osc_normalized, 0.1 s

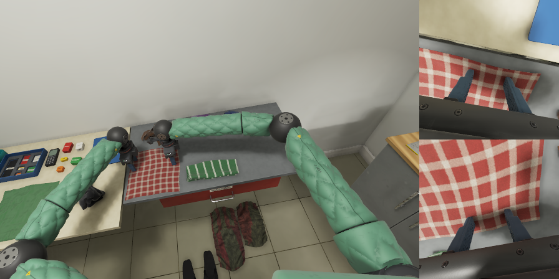R 830 205 776, -1 -1 -100, 99 -14 -1, 54. L 859 403 777, 0 0 -100, 99 -14 0, 54. Base. Camera 145 148 1645, 64 -13 -75, -28 -96 -7

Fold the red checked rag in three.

[-0.002, -0.002, -0.007, 0.000, 0.000, 0.000, 0.01, 0.000, 0.000, -0.008, 0.000, 0.000, 0.000, 0.01, 0.000, 0.000, 0.000]
